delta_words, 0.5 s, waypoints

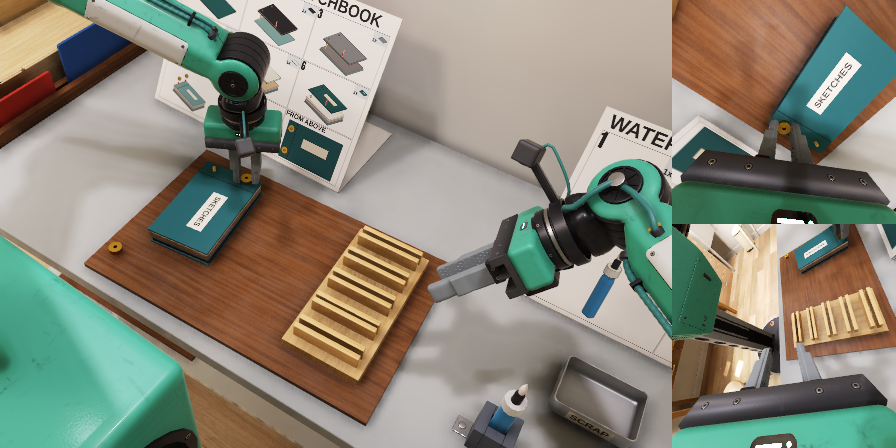R 163 557 398, -73 68 2, 39 39 84, 36. L -94 712 704, 0 100 1, -100 0 4, 18. Base. Camera 771, 5 76 65, 100 -7 0

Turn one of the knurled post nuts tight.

R right 0 L left 1 down 1 near 1 cw 64 tipleft 1 close 3 B500500500
